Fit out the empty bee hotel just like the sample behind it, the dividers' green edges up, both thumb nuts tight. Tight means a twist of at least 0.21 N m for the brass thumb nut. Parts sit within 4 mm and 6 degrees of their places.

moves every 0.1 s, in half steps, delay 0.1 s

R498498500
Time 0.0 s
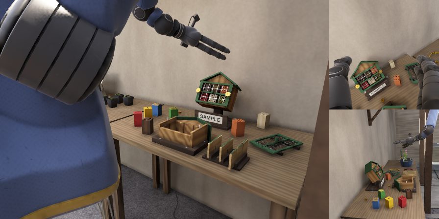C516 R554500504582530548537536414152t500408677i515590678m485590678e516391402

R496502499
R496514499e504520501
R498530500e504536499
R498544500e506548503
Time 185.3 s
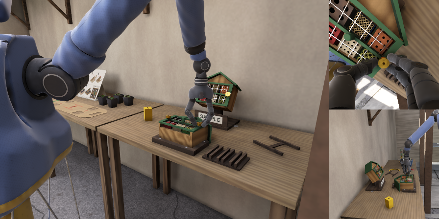C516 R542587492501600500599499489019t500475677i515516679m485517679e510431409

R498496500500586500500t500516495i500487495m500487495
R498496498500594500500t500514495
R496496497502596500500
R496496497502596500500
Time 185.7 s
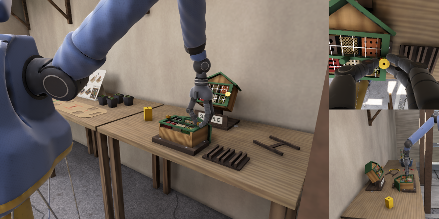C516 R542587492500600500572500431014t500478676i515514678m485515678e513435406

R498496498500598500500
R498496500500596500500
R496496499500596500500
R496496499500596500500
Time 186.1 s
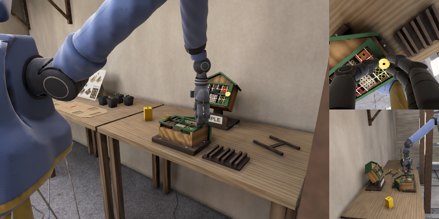C516 R542587492500600501499501400014t500478676i515514678m485515678e517442401

R498496500500596500500
R498496500500596500500
R498496500500596500500
R498496500500596500500
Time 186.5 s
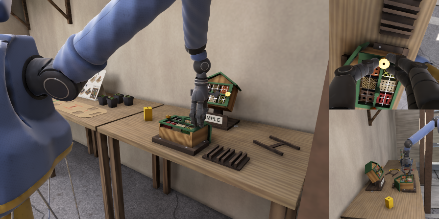C516 R542587492500600501440501420014t500478676i515514678m485515678e519445398

R498496500500596500500
R498496500500598500500
R498496500500596500500
R498496500500596500500
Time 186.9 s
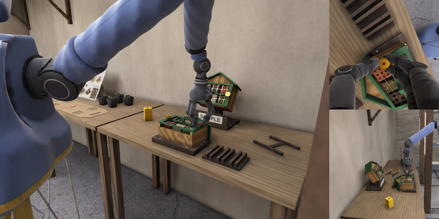C516 R541587492500600501402500480014t500478676i515514678m485515678e521450395

R498496500500596500500
R498496500500596500500
R498496500500596500500
R498496500500598500500
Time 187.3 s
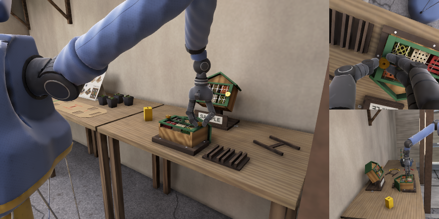C516 R541587492500600501413500550014t500478676i515514678m485515678e523455393

R498496500500596500500
R498496500500596500500
R498496500500598500500
R498496498500598500500
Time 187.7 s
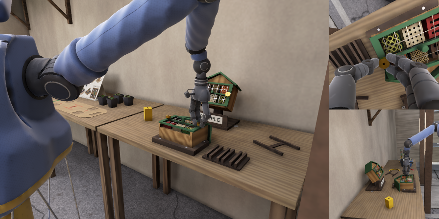C516 R541587492500600501468499595014t500478676i515514678m485515678e525459391

R498494498500596500500
R498496498500596500500
R498496498500598500500
R498494498500596500500
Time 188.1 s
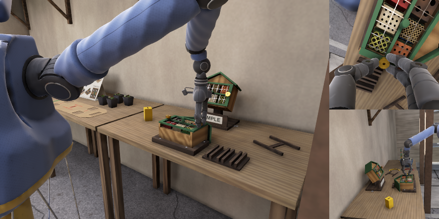C516 R541587492500600501539499592014t500478676i515514678m485515678e526463390

R498496498500592500500t500509497i500492497m500492497
R498496498500576500500t500503499i500498499m500498499
R498494498500558500500t500499500i500501500m500501500
R498494498500534500500t500498500i500502500m500502500
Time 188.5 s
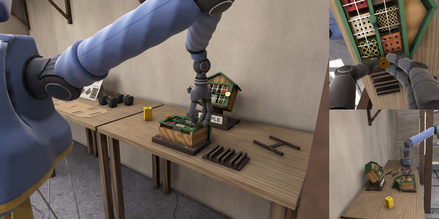C516 R542587492500600501586499552016t500477676i515515678m485516678e528466389

R496496497500508500500t500497500i500503500m500503500
R496496499500476500500t500496500i500505500m500505500
R498496500500446500500t500493500i500513500m500510500
R498496500500424500500t500496500
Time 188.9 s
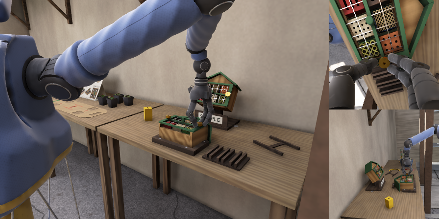C516 R542587492500600501584499555024t500473676i515519678m485520678e528467389

R498496500500410500500t500500501i500507500m500506500
R496494499500404500500i500501500
R496496497500404500500t500501500
R498498500500404500500
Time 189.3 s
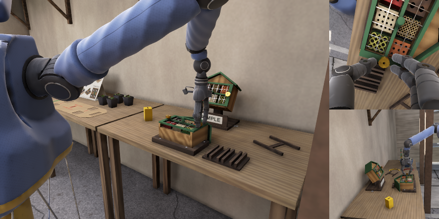C516 R542586492500600501532500595034t500471677i515528678m485527678e526463390

R498498500500404500500
R498496498500402498500
R498496498500404498500
R498496498500404500500
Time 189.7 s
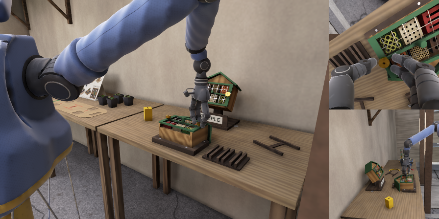C516 R542586492500600501460500592034t500471676i515528678m485527678e525459391

R498498500500404500500
R498498500500404500500
R496496497500404500500
R498496500500404500500
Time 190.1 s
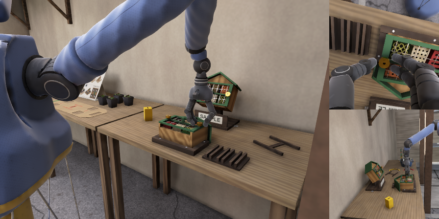C516 R542587492500600500410500543034t500471676i515528678m485527678e523455394

R498496500500402500500
R498498500500402500500
R498496500502404500500
R496496497502406500500
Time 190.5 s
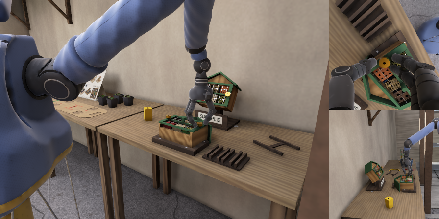C516 R542587493500600500404500471034t500471676i515528678m485527678e521450396

R496496497500404498500
R498496498500404498500
R498496500500404500500
R498496498500402500500
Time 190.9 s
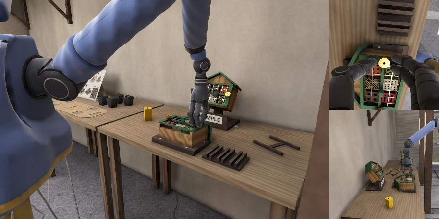C516 R542586492500600500447500415034t500471676i515528678m485527678e519446398

R498498500500404500500
R498498498500404500500
R498496500502404500500
R498496498502404500500
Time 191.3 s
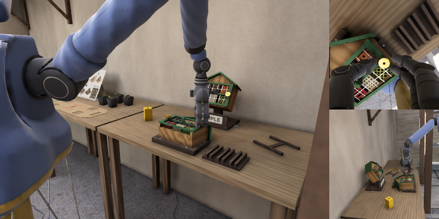C516 R542587492500600500517500401034t500471676i515528678m485527678e517441401

R498496498500404500500
R496496497500404500500
R496498499500404500500
R498498498500402500500
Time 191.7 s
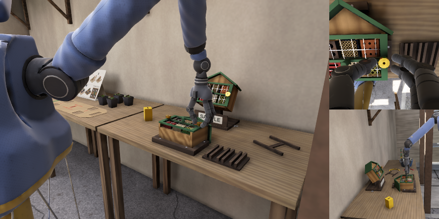C516 R541586492500600500577500437034t500471676i515528678m485527678e514437405

R498498498500408500500t500505500i500495500m500495500e490480522
R498498498502422500500
R498498500502440500500i500494500m500495500
R498496500t500505500i500494500m500495500
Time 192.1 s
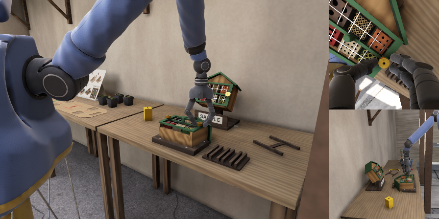C516 R542587492500600501600500500025t500475676i515523678m485523678e511431409

R498496498500496498500t500499500i500494500m500495500
Rt500499500i500494500m500495500
R498496498500502500500i500494500m500495500
Ri500494500m500495500
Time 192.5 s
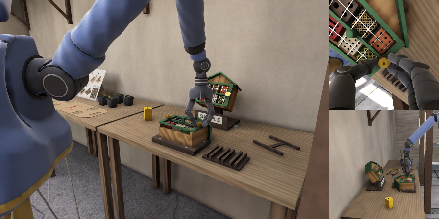C516 R542587492500600501600500502021t500474677i515517679m485517678e510431409

Ri500499500m500498500
R496498499500508500500t500506498i500495498m500496498
R496498499500528500500t500512496i500491496m500493497
R496498497500550500500t500517494i500487494m500488495
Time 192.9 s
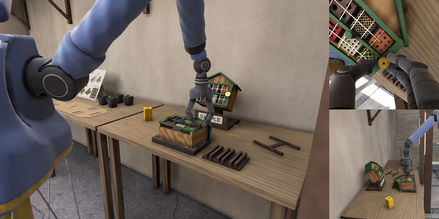C516 R542587492500600500600500496018t500475676i515516679m485516678e510431409

R496496497500574500500t500515495
R498496498500590500500i500488495m500488495
R498496500500596500500
R498496500500596500500t500514495m500489496
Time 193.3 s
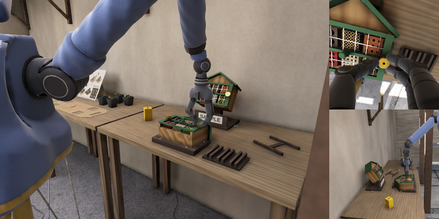C516 R542587492500600500582500442015t500477676i515514678m485515678e513435406

R498496500500596500500
R498496500500596500500
R498496500500598500500
R498496500500598500500
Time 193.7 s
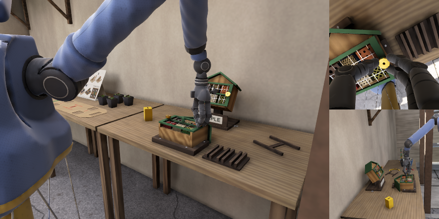C516 R542587492500600500523501403014t500477676i515514678m485515678e516440402

R498496500500596500500
R498496500500596500500
R498496500500598500500
R498496500500596498500
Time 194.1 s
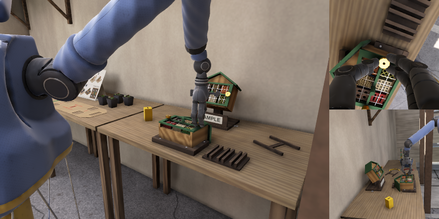C516 R542587492500600501444500417014t500478676i515514678m485515678e519446398

R498496500500596498500
R498496500500596500500
R498496500500596502500
R498496500500596500500
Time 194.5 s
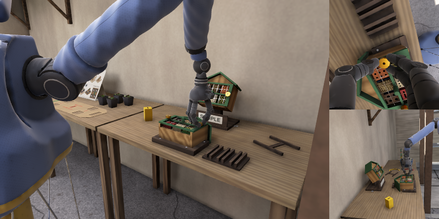C516 R542587492500600501406500465014t500478676i515514678m485515678e521450396

R498496500500598500500
R498496500500596500500
R498496500500596500500
R498496500500596500500
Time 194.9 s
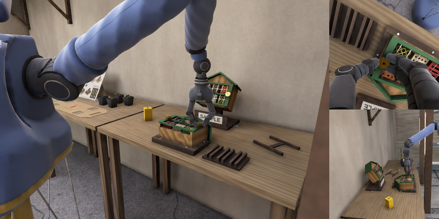C516 R541587492500600501411500545014t500478676i515514678m485515678e523455393

R498496500500596500500
R498496500500598500500
R498496498500596500500
R498496498500596500500
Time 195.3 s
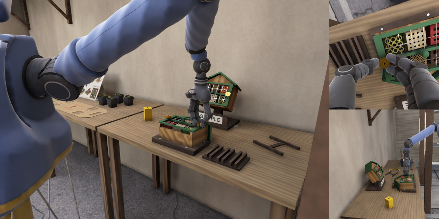C516 R541587492500600501463499593014t500478676i515514678m485515678e525460391

R498496498500598500500
R498496500500596502500
R498496500500596502500
R498496498500596500500
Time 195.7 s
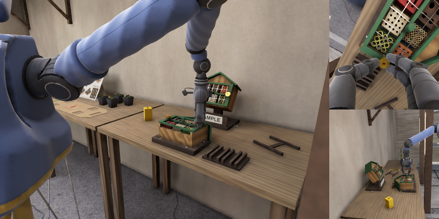C516 R542587492500600501525499597014t500477676i515514678m485515678e526463390

R498496498500596500500
R498496498500590500500t500508497i500493497m500493497
R498496498498576500500t500501500i500499500m500499500
R498496498500554500500t500499500i500501500m500501500
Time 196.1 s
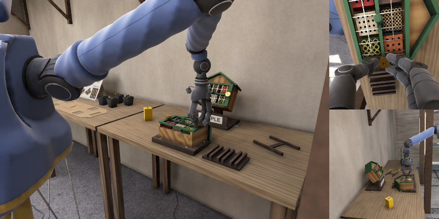C516 R542587492500600501581499559015t500477676i515514678m485515678e528466389

R498494498500530500500t500498500i500502500m500502500
R496494497500502500500t500497500i500504500m500504500
R496496499500470500500t500494500i500509500m500509500
R496496499500440500500t500494500i500512499m500510500
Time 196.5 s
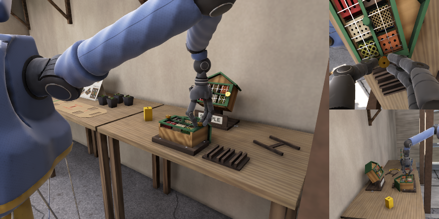C516 R542586492500600501588500547022t500474676i515518678m485518678e528467389

R498496500500420500500t500498500i500509500
R498496500500408500500t500501500i500504500
R498496500500404498500
R496496497500404498500
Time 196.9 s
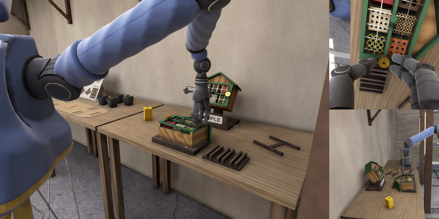C516 R542586492500600500537500593034t500471676i515528678m485527678e527463390

R496496499500404500500
R498498500500404500500
R500498498500404500500
R498496498500404500500
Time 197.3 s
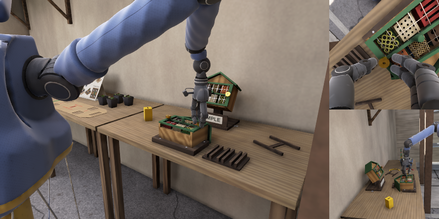C516 R542586492500600500474500597034t500471676i515528678m485527678e525460391

R498496500500404500500
R498498500500402500500
R498498500500404500500
R498496498500404500500
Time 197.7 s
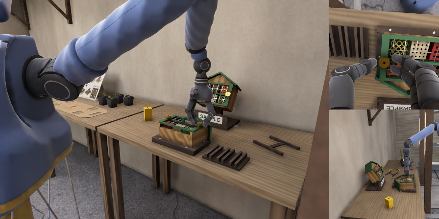C516 R542586492500600500417500556034t500471676i515528678m485527678e524456393

R496496497500404500500
R496496497502406500500
R498496500502404500500
R498496500500402498500
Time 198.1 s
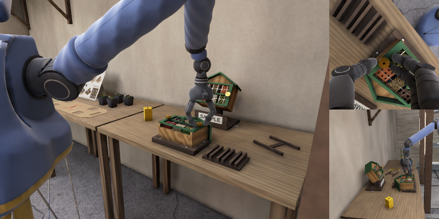C516 R542586492500600501402500478034t500471676i515528678m485527678e521451395

R498498498500402498500
R498498500500404500500
R498496500500406500500
R498496500500406500500
